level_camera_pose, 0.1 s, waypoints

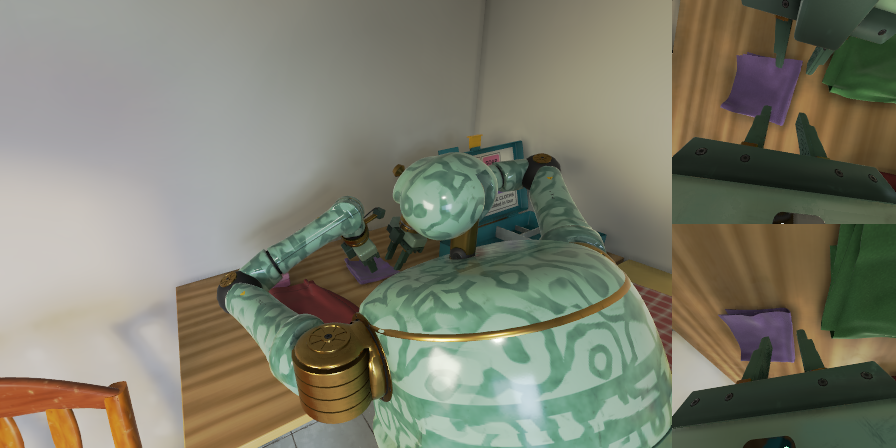R 130 489 826, -35 93 14, 42 29 -86, 36. L 55 466 786, 25 87 41, 41 29 -87, 36. Base. Camera 544, -3 40 92, 100 8 0
R533622456465593514542529414036 L514617447525587541541529413036 B500500500

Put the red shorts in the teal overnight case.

R533620456468594508543522412040 L514614447528589536541523412040
